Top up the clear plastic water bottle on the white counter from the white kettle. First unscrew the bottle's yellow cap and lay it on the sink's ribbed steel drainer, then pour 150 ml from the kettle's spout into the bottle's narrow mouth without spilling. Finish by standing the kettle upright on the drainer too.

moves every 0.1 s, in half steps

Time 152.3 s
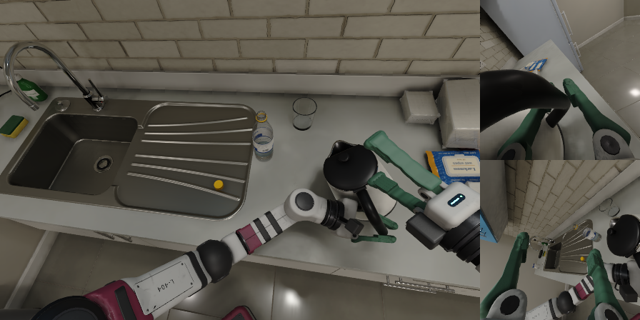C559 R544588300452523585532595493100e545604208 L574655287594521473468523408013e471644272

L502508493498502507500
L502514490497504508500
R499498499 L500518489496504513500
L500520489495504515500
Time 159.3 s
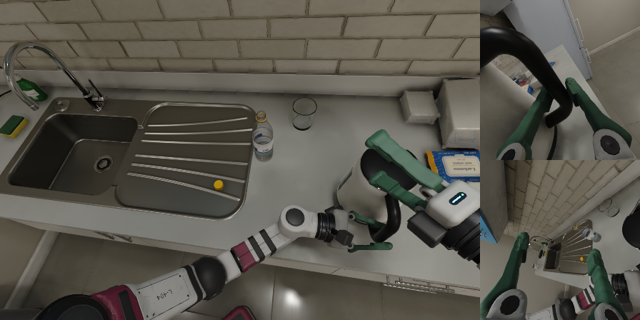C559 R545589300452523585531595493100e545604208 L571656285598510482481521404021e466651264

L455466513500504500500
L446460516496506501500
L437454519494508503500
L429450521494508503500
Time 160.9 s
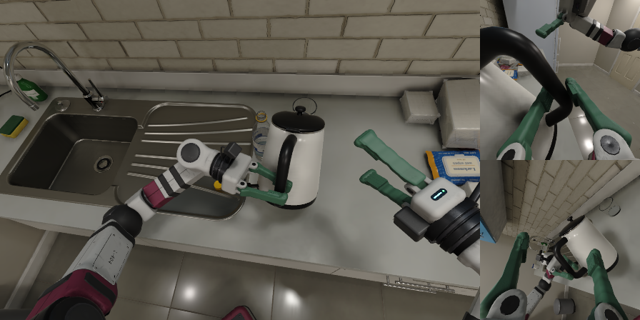C559 R543592303452523584532595493100e543605209 L514622301590510459464466413020e415635293

R477532522 L432448505486506505500
R477532522 L435448505486506505500
R480528519 L438450505484506504500
R484522515 L443454505484506504500
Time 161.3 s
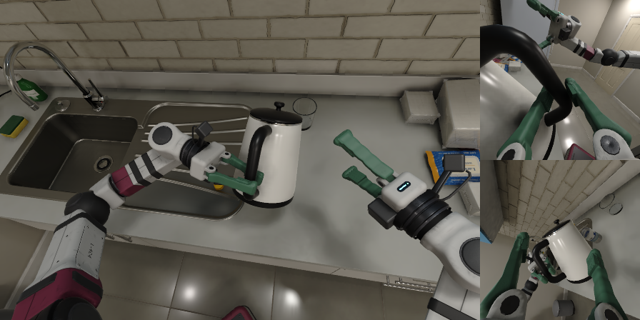C559 R538600310451523584532595493100e539606212 L498611303587509452463448423019e402622295

R487516510 L452458508486504505500
R493510504 L460460511486504505500
R497504500 L469464514486502505500
L473472518487500504500
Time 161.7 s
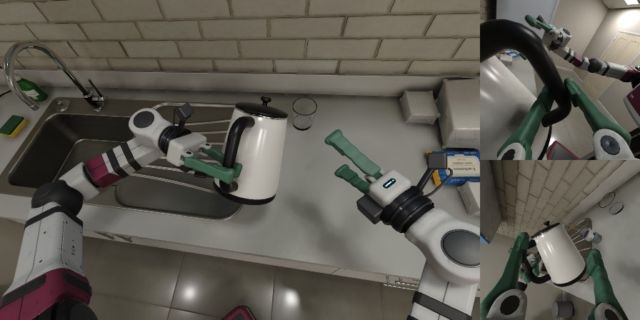C559 R536603312452523584532595493100e537605214 L489605305585507448464436432016e395610296

L478478521490500504500
L484482518491500503500
L490486515494500503500
L493490513496500501500
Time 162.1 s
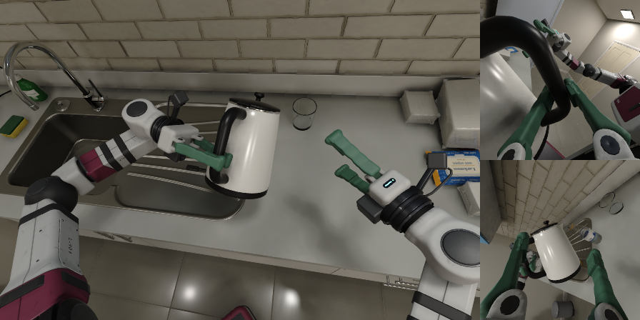C559 R536603312452523585532595493100e537605214 L485602309585506447467427440014e395608297

L494490508499498499500
L496490504501498499500
L496492499501500499500
hold
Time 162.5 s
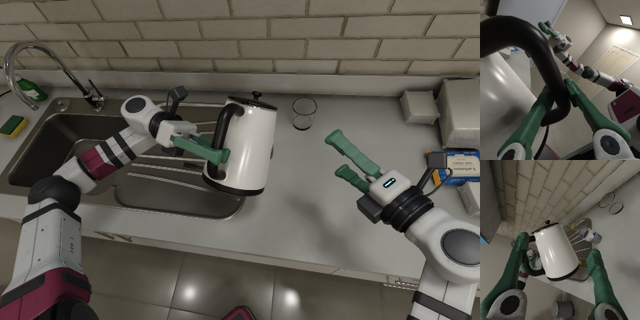C559 R536603312452523585532595492100e537605214 L484601312585505447469423444014e396608297

L500492494503500497500
hold
hold
hold
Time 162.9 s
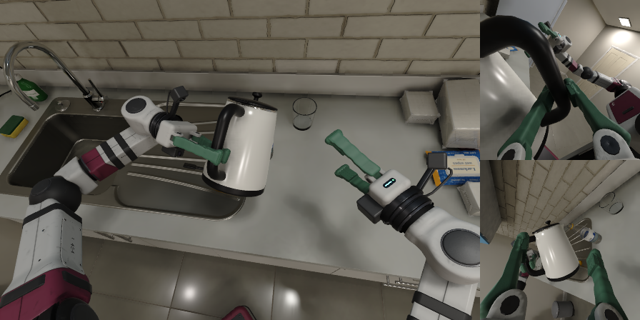C559 R536603312452523585532595492100e537605214 L484601312585504447469423445014e396608297

hold
R497496491 L499492493503500497500
R497494489 L499490490
hold
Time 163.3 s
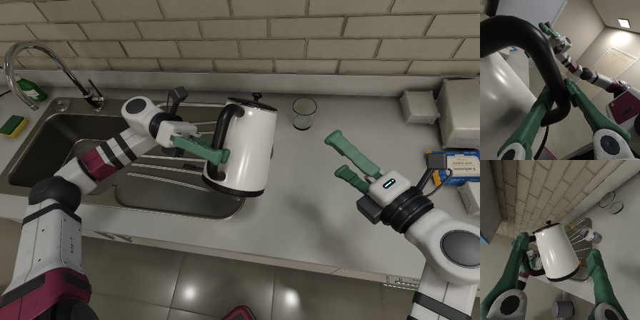C559 R536603312452523584532595492100e537606213 L484601312585503447469422446014e395608297

hold
hold
hold
L499492499504500499500
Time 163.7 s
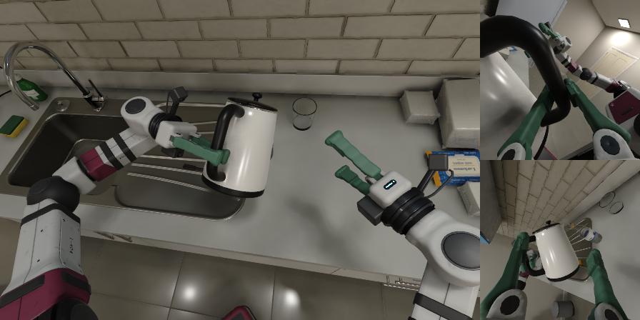C559 R536603312452523585532595492100e537606213 L484601311585503447469422445014e395608297

L500492500501498501500
L501490501499498501500
L503488503497498503500
L504488504499498504500
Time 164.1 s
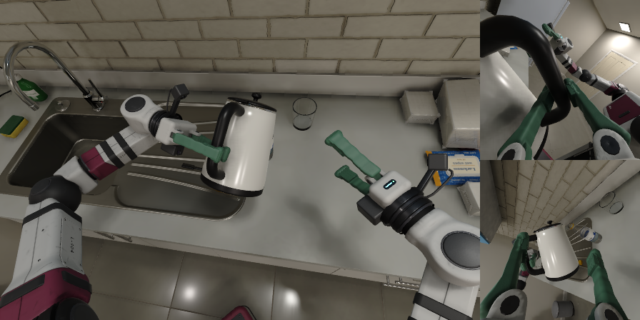C559 R536603312452523585532595492100e537606213 L484600313585504448472419449014e396608298

L504490507497498506500
L504490507496498504500
L504488507496498504500
L506488506497498503500
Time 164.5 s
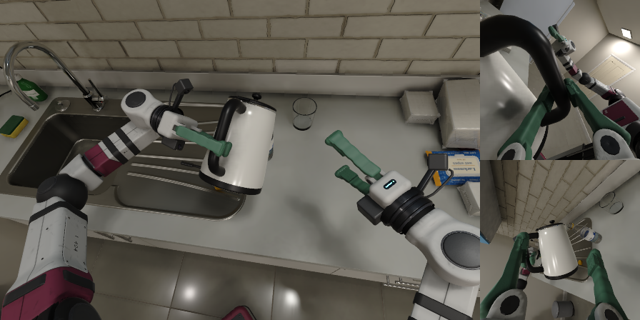C559 R536603312452523585532595492100e537606213 L485599316586506448478414454014e399609299

L507490504499496504500
L508490500499498504500
L504490499499498501500
L503492497500498500500
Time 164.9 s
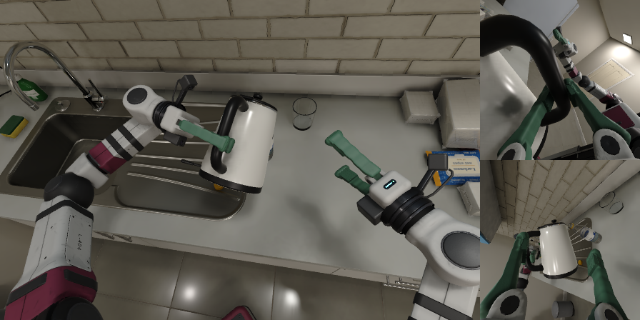C559 R536603312452523585532595492100e537606213 L487599317586506450482411458014e401610300

L500494494503500500500
hold
hold
L499490496501500501500
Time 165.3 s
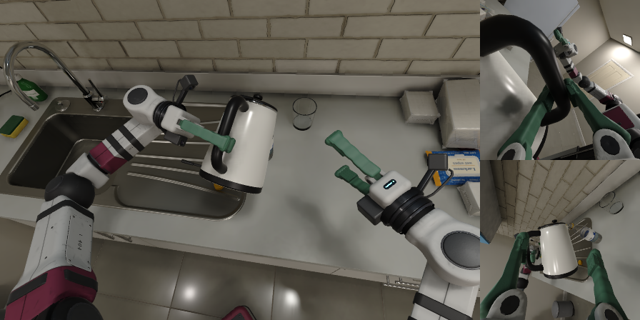C559 R536603312452523585532595492100e537606213 L487599317586506450482411458014e401610300

L500486497500500503500
L501486499497500503500
L501486499499500501500
L500486500499500501500
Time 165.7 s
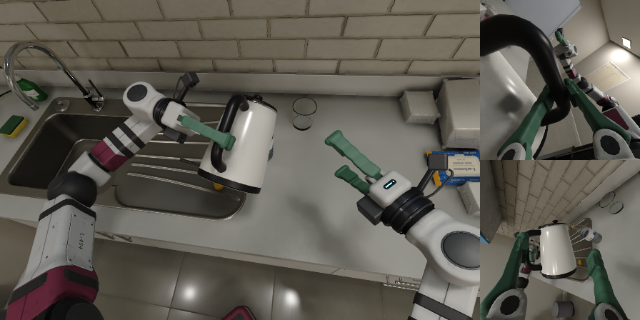C559 R536603312452523585532595492100e537606213 L487598318586507449485409462014e403610301

L503484500499500501500
L501486499
hold
L499492493503500500500
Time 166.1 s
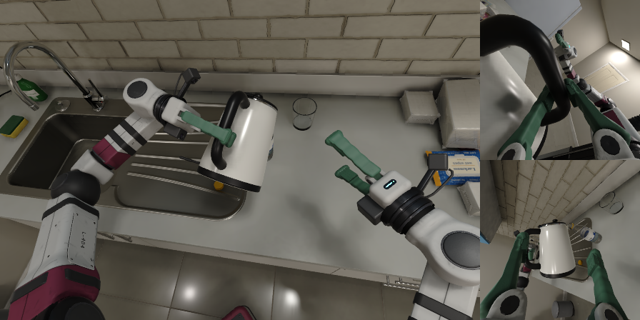C559 R536603312452523585532595492100e537606213 L488596319586507449486408464014e404610302

hold
hold
hold
hold
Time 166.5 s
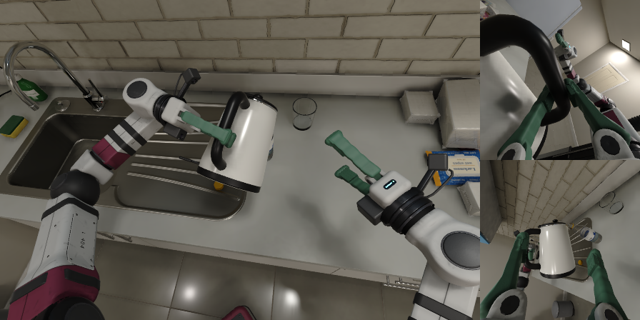C559 R536603312452523585532595492100e537606213 L488596319586507449486408464014e404610302

hold
hold
L500490497500500500500
L501488499499500501500
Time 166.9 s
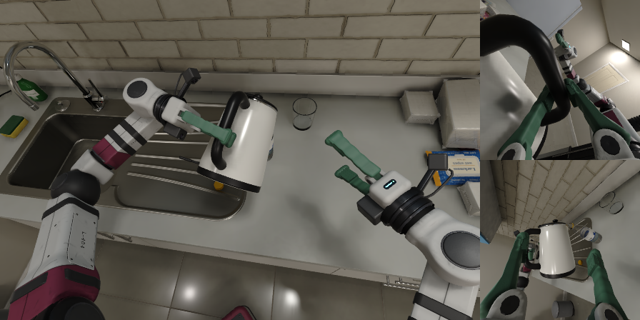C559 R536603312452523584532595492100e537606213 L488596319586507449487408464014e404610302

L501486499499500501500
L500488500
L500490497501500499500
hold
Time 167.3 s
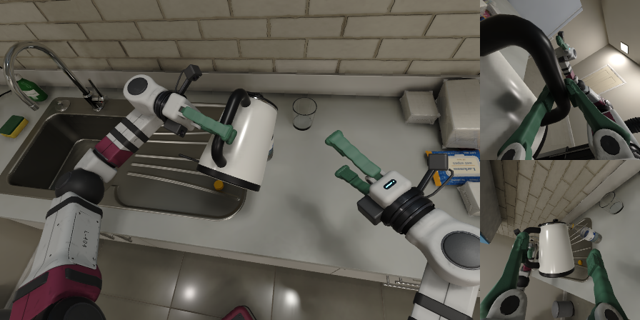C559 R536603312452523585532595492100e537606213 L488595320586507449488407467014e406610302

hold
L497492494503500500500
hold
hold
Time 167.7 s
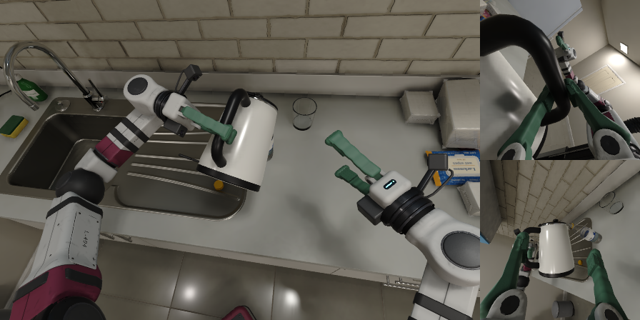C559 R536603312452523585532595492100e537606213 L488595320586507449488406467014e406610302

hold
hold
L499490496500500500500
L500486497499500501500
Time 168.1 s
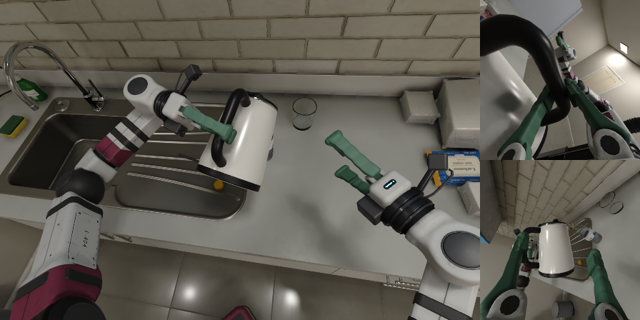C559 R536603312452523584532595492100e537606213 L488595320586507449488406468014e406610302

L500484500499500501500
L500486500500500500500
L500490497
hold
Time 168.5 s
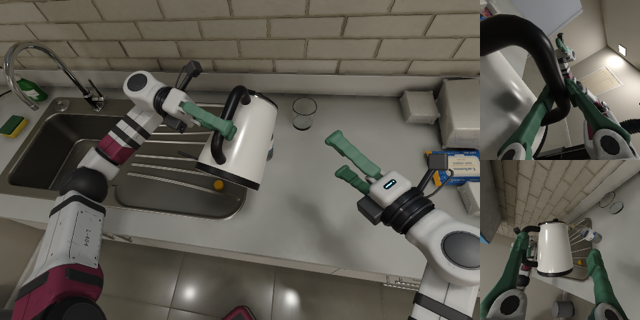C559 R536603312452523585532595492100e537606213 L488594321585507449489405470014e408610303

hold
hold
L499492493
hold
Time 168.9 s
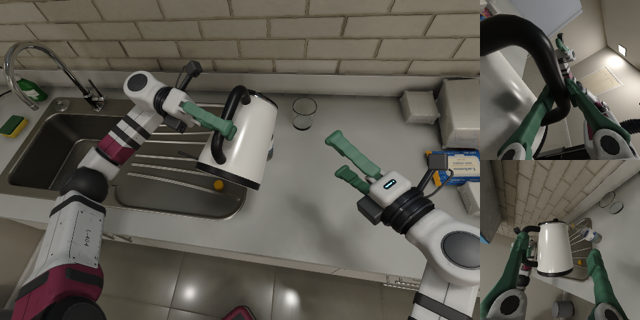C559 R536603312452523585532595492100e537606213 L488594321586506449489405470014e408610303

hold
L499490496500500500500
L500488497499500501500
L501486499499500501500
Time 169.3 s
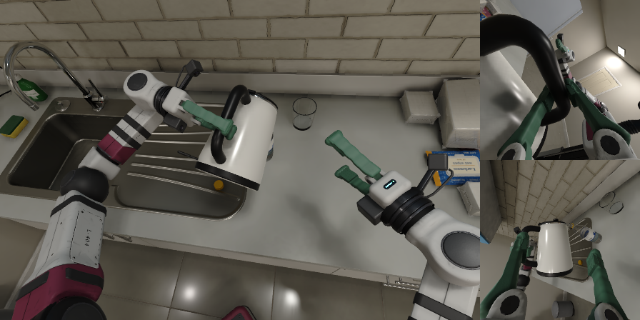C559 R536603312452523585532595492100e537606213 L489593322585506448490405471014e409610303

L501486499499500501500
hold
hold
hold
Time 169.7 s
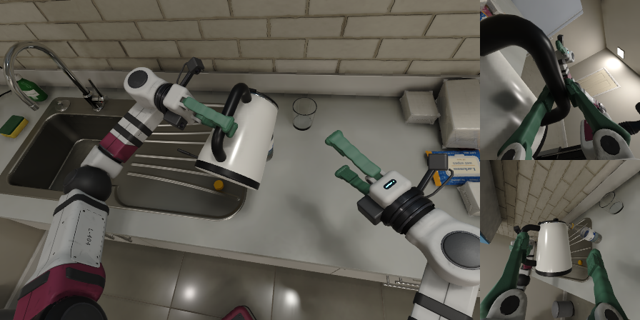C559 R536603312452523585532595492100e537606213 L489592322585506448490404473014e410610304

hold
hold
hold
hold
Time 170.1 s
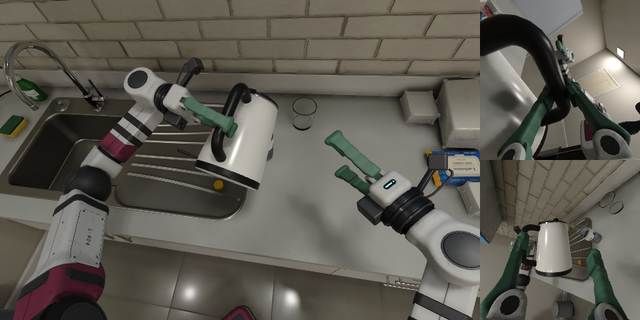C559 R536603312452523585532595492100e537606213 L489592322585506448490404473014e410610304

hold
hold
hold
L499488496500500500500
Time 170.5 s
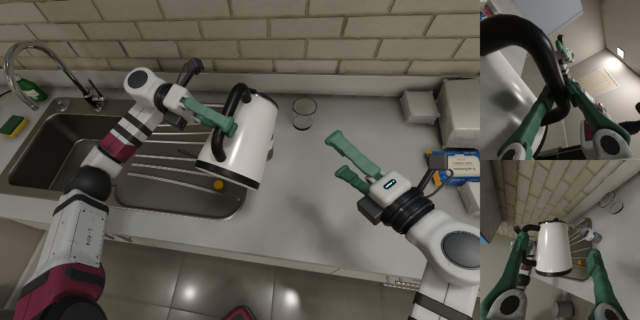C559 R536603312452523585532595492100e537606213 L489592322585506448491404473014e410610304

L501486499499500501500
L503486500497500503500
L501486499
L500488497500500500500
